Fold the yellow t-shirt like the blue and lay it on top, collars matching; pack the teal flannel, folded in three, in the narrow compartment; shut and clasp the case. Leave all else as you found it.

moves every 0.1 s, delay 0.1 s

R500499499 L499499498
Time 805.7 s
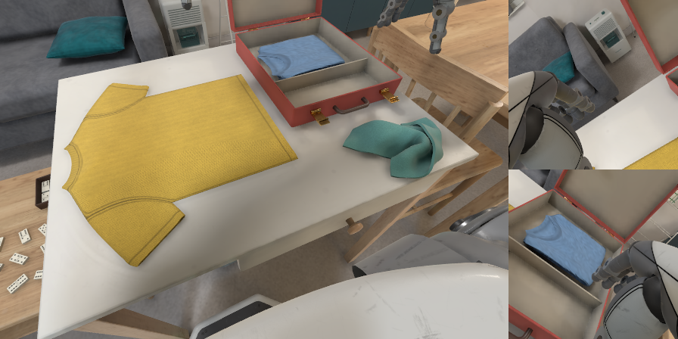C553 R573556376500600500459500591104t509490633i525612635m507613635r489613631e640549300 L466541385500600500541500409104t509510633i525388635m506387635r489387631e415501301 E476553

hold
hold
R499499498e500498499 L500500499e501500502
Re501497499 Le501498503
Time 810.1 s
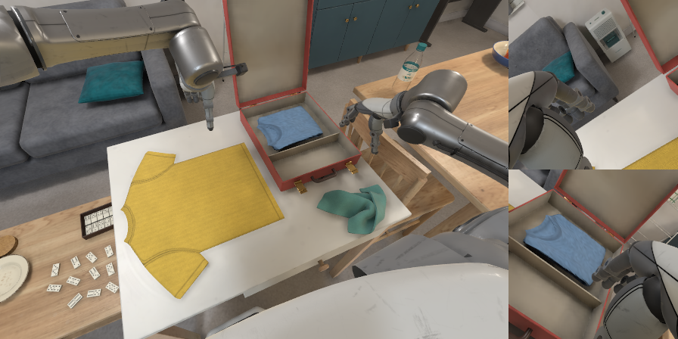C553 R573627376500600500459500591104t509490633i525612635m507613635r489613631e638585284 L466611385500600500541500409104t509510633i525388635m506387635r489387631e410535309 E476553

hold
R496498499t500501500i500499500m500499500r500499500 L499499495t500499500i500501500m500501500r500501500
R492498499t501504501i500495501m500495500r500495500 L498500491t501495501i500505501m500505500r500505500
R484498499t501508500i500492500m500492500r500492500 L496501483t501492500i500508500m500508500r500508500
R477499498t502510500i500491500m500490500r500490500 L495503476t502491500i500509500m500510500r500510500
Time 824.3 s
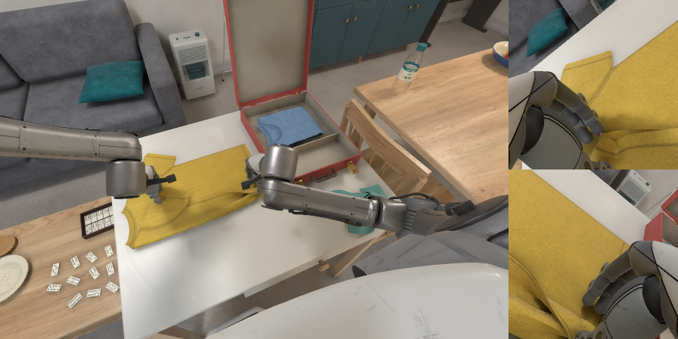C553 R501663360501600496462504592028t515529634i525572636m506572635r489573632e592625308 L425663352502600496538496408028t515471634i525427636m507427636r489427631e385547297 E476553

R496501510510500504500 L495501510509500504500
R496500510508500503500 L495500510508500504500
R495500510 L495499511
R495499511 L495498512
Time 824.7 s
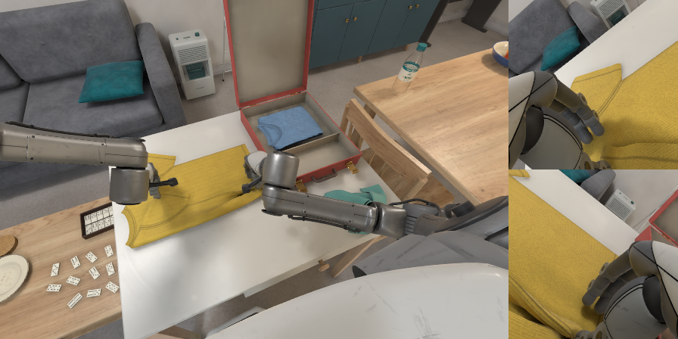C553 R499664365497600506462493592028t515529634i525572636m506572635r489573632e592626306 L423664357497600506538507408028t515471634i525427636m507427636r489427631e386550297 E476553

R495499512 L494499512
R494498512 L494499512
R494498513 L494498512
R494497514e491495514 L494497514
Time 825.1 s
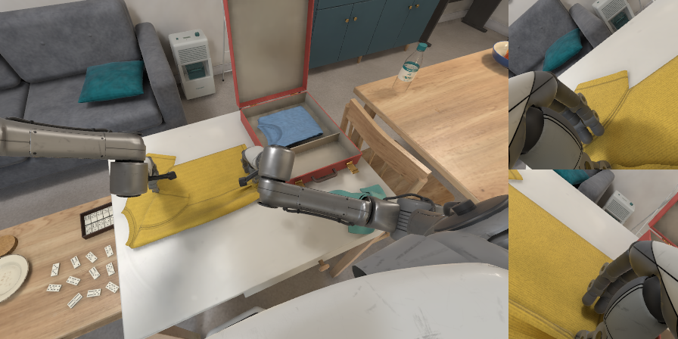C553 R497664371497600506462493592028t515529634i525572636m506572635r489573632e589626310 L421664362497600506539506408028t515471634i525427636m507427636r489427631e387550298 E476553

R493496516499500500500 L492496516499500499500
R492494518498500499500 L491495519498500499500
R491493520498500499500 L490493522498500499500
R491491521498500499500 L489492523498500499500e509496506
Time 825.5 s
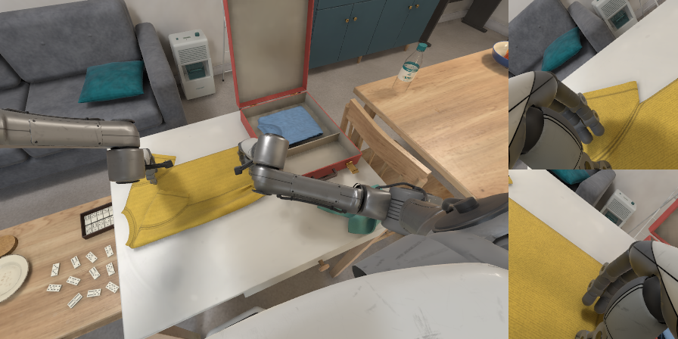C553 R494663377498600504462496592028t515529634i525572636m506572635r489573632e586624314 L418663369498600504539504408028t515471634i525427636m507427636r489427631e388550299 E476553

R491491522498500499500 L488491523498500499500e509499506
R491491522 L490492523499500499500e507501504
R492493521498500499500 L490494521499500499500e508506505
R493495519 L490496519499500499500
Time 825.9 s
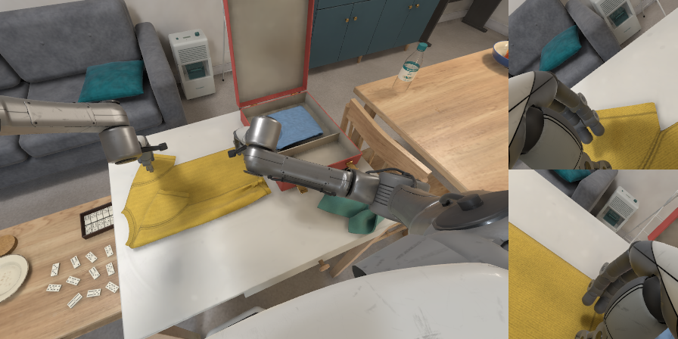C553 R490659388500600501461499592028t515529634i525572636m506572635r489573632e579620324 L413659380499600500539501408028t515471634i525427636m507427636r489427631e392548301 E476553

R493498518 L492498516
R493500516 L493500514
R494501515 L493501513
R495503514 L493503511
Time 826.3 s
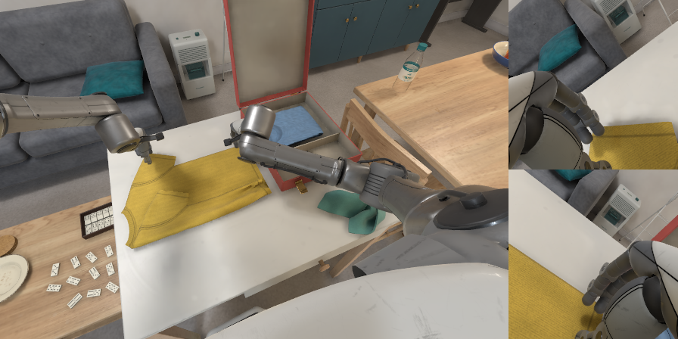C553 R487660395500600500461500592028t515529634i525572636m506572635r489573632e574618328 L410660387500600499539500408028t515471634i525427636m507427636r489427631e394552302 E476553

R495504514 L494504510
R496503510 L495503507
R498501504
hold
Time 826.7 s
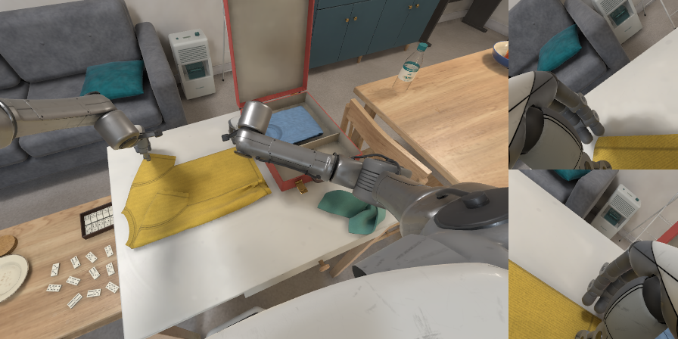C553 R486661399500600500461500592028t515529634i525572636m506572635r489573632e572617329 L408661390500600499539500408028t515471634i525427636m507427636r489427631e396556302 E476553

hold
hold
L500499499
R500500500 L500500499
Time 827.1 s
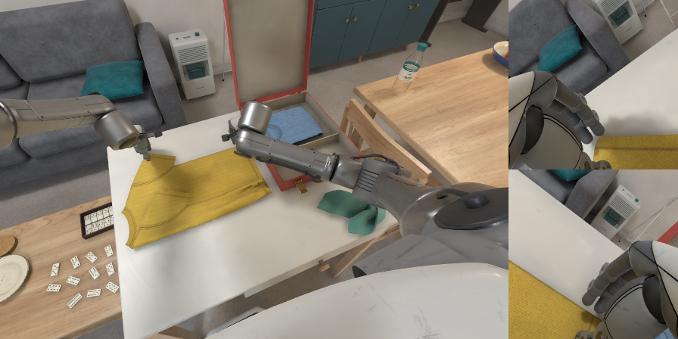C553 R486661399500600500462500592028t515529634i525572636m506572635r489573632e572618329 L408661390500600500539500408028t515471634i525427636m507427636r489427631e395556302 E476553

R500504499 L500504498
R500509499 L500509498
R499512498 L501511498
R499511498 L501508498
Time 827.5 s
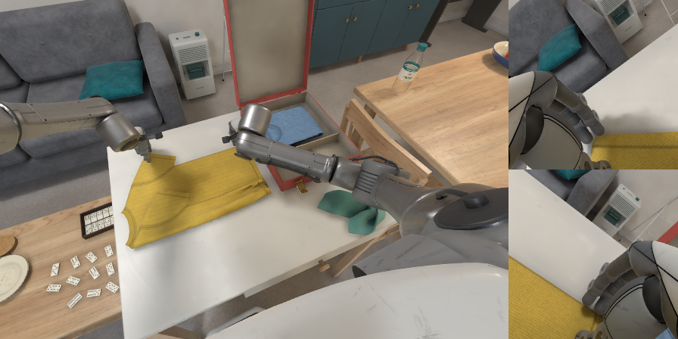C553 R486665399500600500462500592028t515529634i525572636m506572635r489573632e571619328 L408664390500600500539500408028t515471634i525427636m507427636r489427631e396559302 E476553

R499508499 L500504498
R500504499 L500501498
hold
L500500499
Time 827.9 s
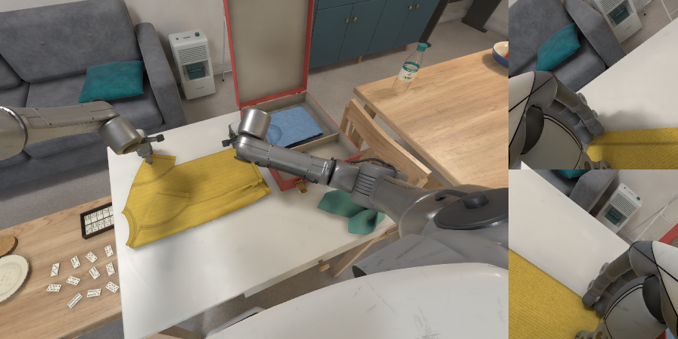C553 R486667400500600500462500592028t515529634i525572635m506572635r489573632e570619328 L408666391500600500539500408028t515471634i525427636m507427636r489427631e397560303 E476553

R500501499i500501500 L500501499
L500501499
L500501498
L500501498
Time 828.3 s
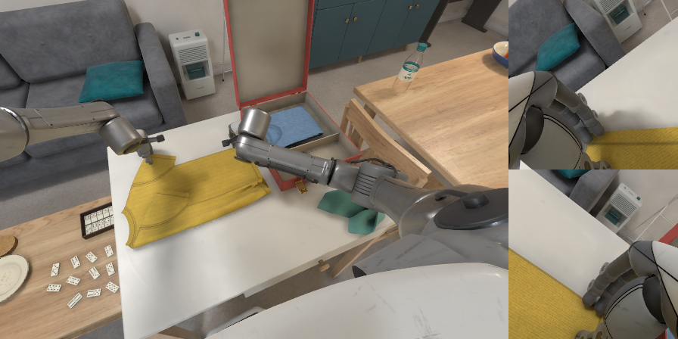C553 R486667400500600500462500592028t515529634i525572635m506572635r489573632e570619328 L408666391500600500539500408028t515471634i525428635m507427636r489427631e397561303 E476553

Rt500500501i501501500
L500502498
Li500499500
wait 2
Rt501504500i499497500m500497500r500496500 Lt500497500i500503500m500504500r500503500
R501502498t501506500i499495500m500496500r500494500 L501502497t501496500i500504500m500505500r500505500
R501502497m500496500 L501502496t501496500i500504500m500505500
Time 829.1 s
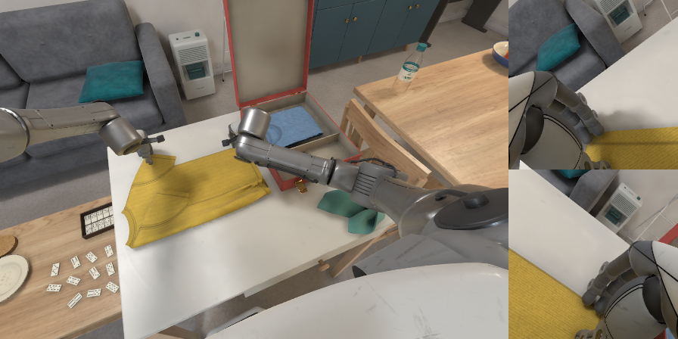C553 R486667400500600500462500592027t515529635i525573635m506572635r489573632e570619328 L408666391500600500539500408027t515471634i525428635m507428635r489427631e397561303 E476553

R501501496t501507499i500495500m500496500r500494500 L501502495t501496500i500504500m500505500r500505500
R501501496t501507499i500495500m500496500r500494500 L501503495t501496500i500504500m500505500r500505500
R501502497i500495500m500496500r500494500 L502503495i500504500m500505500
R501501497t501504500i500495500m500496500r500494500 L502503494t501496500i500504500m500505500r500505500
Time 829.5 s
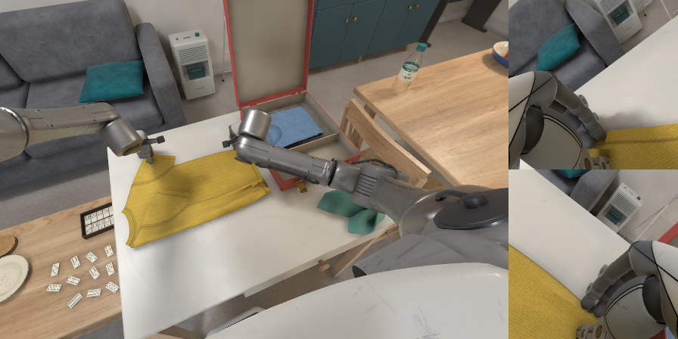C553 R486667398500600500461500592013t516537634i525565635m506566635r489563632e571620327 L408666390500600500539501408015t516466634i525434635m507436635r489435631e397560303 E476553

R501502496t501504500i500495500m500496500r500494500 L502503494t501496500i500504500m500505500r500505500
R502502496i500495500m500496500r500494500 L501503494t501496500i500504500m500505500r500505500
R502502496t501504500i500494500m500496500r500494499 L501502494t501496500i500504500m500505500r500505500
R501502497i500494499m500496500r500494499 L501502495t501496500i500504500m500505500r500505500
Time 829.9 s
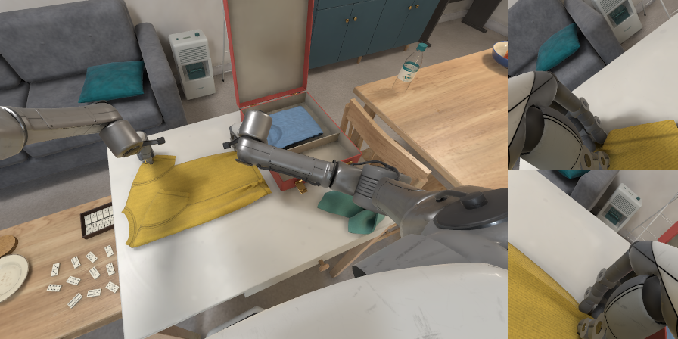C553 R486667398500600500461500592003t517541634i525560636m506561635r489556632e572620327 L409666389500600500539501408004t517461634i525439635m507442635r489441631e396559303 E476553

Rt501503500i500493499m500495500 L501503496i500504501m500506500r500505500
Rt501504500i500493499m500495500r500498500 L501503497t501496500i500504500m500506499r500505500
Rt501505500i499497499m500495500 Lt501495500i500505500m500501499r500504500
R501503498t500501499i499499499m500494499 Lt501495500i500505499
